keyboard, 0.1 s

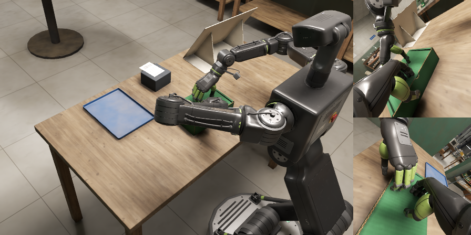R 183 1031 1209, -1 100 1, -82 0 -57, 45, tips 15 15 124, 21 76 125, 4 75 125, -13 77 122, -28 79 109. L 214 1040 1123, -2 97 23, 6 23 -97, 45, tips 15 -17 125, 20 -76 125, 5 -79 125, -13 -77 122, -28 -79 109. Base. Camera 1921, 3 69 72, 100 -5 0

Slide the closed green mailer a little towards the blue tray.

R> a13 s13 middle 0 2 0 L> a13 s12 x3 index 1 0 -1
